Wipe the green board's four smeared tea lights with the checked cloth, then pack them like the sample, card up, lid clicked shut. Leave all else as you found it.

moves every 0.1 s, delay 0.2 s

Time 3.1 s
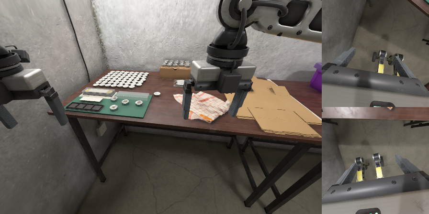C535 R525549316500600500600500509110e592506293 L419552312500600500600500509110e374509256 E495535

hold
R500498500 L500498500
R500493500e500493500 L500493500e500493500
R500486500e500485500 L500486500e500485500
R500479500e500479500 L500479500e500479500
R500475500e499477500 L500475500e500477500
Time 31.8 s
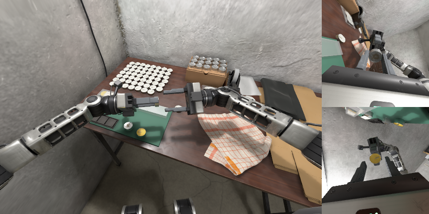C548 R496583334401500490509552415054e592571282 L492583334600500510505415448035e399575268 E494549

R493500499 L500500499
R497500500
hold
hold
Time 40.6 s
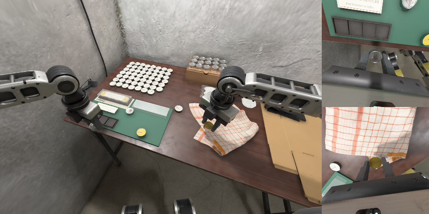C548 R536606323500600500560500420036e600550291 L427604320500600500590500456036e377533269 E494549

R447499502 L455495489
R446499503 L464496491
R446499503 L475497494
R447499503 L487499497
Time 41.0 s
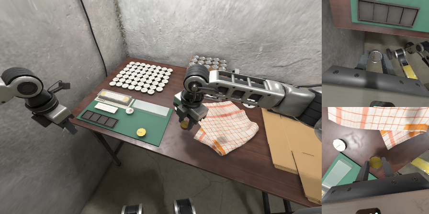C548 R516606324500600500560500420036e586553300 L410602315501600500590500456036e371531258 E494549

R447499502
R447499502 L500500500500500501500
R446499503
R446499503
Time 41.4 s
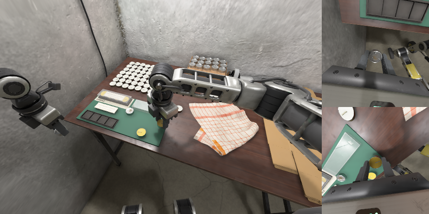C548 R490605325501600499560499420036e560555309 L405601314500600500590500456036e369530253 E494549

R446499502
R447499502
R450502503
R464515502
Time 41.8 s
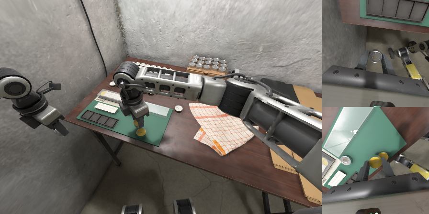C548 R470605326501600499560499420036e542554310 L405601314499600500590501456036e369530254 E494549

R480526501
R493525501
R498515501501500501515
R500507500
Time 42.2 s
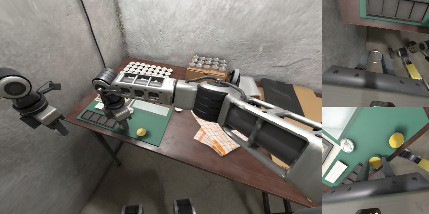C548 R456613327500600500560500420036e525554305 L405601314500600500590501456036e369530254 E494549

R501503500500500500500
hold
R500498500
R501488500500500501500
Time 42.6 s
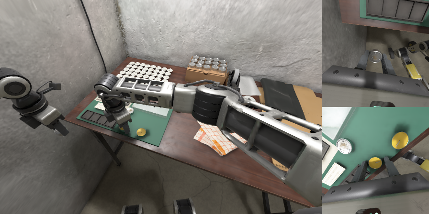C548 R456615327500600500560500420051e525555305 L405601314500600500590500456036e369530254 E494549

R502477501500500503503 L502500501500500499500
R507473502499500508500e524499508 L509499502500500495500
R512475502498500513500 L518498504501500491500
R516484503498500517500 L528496506501500487500
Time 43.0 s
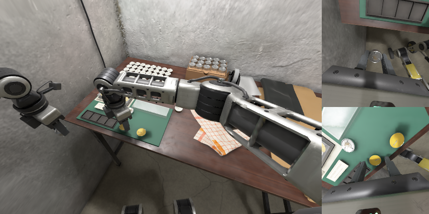C548 R457607327494600500560503420054e530553307 L406601314503600500590498456036e369530254 E494549

R516490503498500518500 L536495508501500483500
R516493502498500519500 L539494509502500481500
R516493503498500519500 L538494508502500480500
R517493503498500518500 L539494508502500480500e502502505
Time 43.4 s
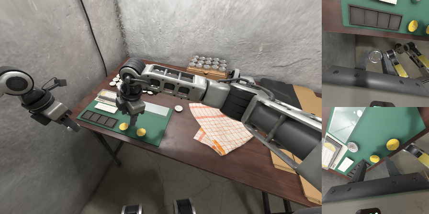C548 R464601328469595497558517420054e550558308 L420599317525597502587478456036e370532256 E494549

R516492503498499518500 L539493509502500481500e503503507
R516492503498499518500 L538492509502500481500
R517492503498500519500 L538493508502500480500
R517491503498500519500 L538493509502500480500
